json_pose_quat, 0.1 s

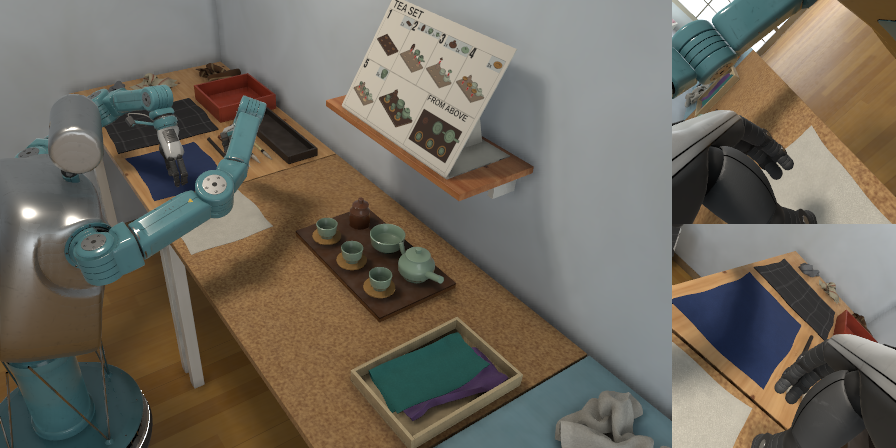R 662 42 143, 0 0 -100, 8 100 0, 44, tips 15 17 124, 21 77 125, 4 76 126. L 477 57 142, 0 0 -100, 8 100 0, 45, tips 15 -17 125, 21 -76 126, 4 -77 126. Base. Camera -93 -1439 1098, 49 64 -59, 80 -60 1
{"right": {"position": [0.662, 0.042, 0.143], "rotation": [0.002, 0.038, 0.999, 0.001], "gripper": 0.044, "thumb": [0.015, 0.017, 0.124], "index": [0.021, 0.077, 0.125], "middle": [0.004, 0.076, 0.126]}, "left": {"position": [0.477, 0.057, 0.142], "rotation": [0.002, -0.041, -0.999, -0.001], "gripper": 0.045, "thumb": [0.015, -0.017, 0.125], "index": [0.021, -0.076, 0.126], "middle": [0.004, -0.077, 0.126]}, "base": [0.000, 0.000, 0.000]}

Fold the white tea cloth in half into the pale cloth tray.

{"right": {"position": [0.662, 0.041, 0.142], "middle": [0.004, 0.077, 0.126]}, "left": {"position": [0.476, 0.056, 0.141], "thumb": [0.015, -0.016, 0.125]}}
